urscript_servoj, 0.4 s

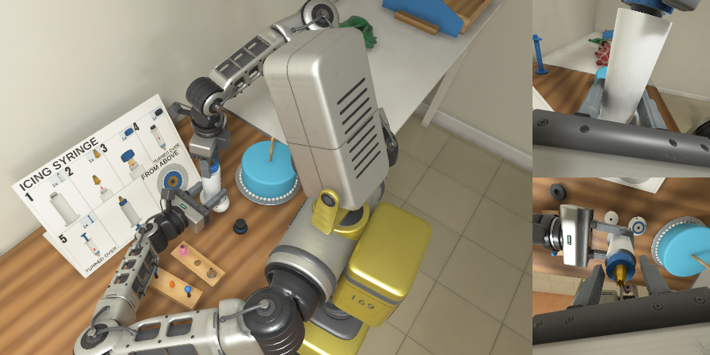R joints 131 23 -113 108 -56 76 57, 369 -59 1132, 0 -1 -100, 27 -96 1, 52. L joints 69 37 -99 100 1 34 -117, 368 -67 1027, -16 -99 -5, -99 16 0, 45. Torso joints 470. Base. Camera -20 452 1915, 26 -55 -79, -86 -50 6
servoj([2.2787, 0.3988, -1.9765, 1.8802, -0.9717, 1.3300, 1.0002]) # right
rq_move(135) # right
servoj([1.2099, 0.6393, -1.7310, 1.7487, 0.0140, 0.5887, -2.0501]) # left
rq_move(151) # left
set_torso([0.470])
set_base([0.000, 0.000, 0.0000])

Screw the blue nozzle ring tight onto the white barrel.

servoj([2.1498, 0.4431, -1.8297, 1.8815, -1.0723, 1.4338, 0.1143]) # right
servoj([1.2539, 0.5796, -1.7633, 1.6375, -0.0157, 0.7615, -2.0061]) # left
rq_move(175) # left
set_base([0.000, 0.000, 0.0001])
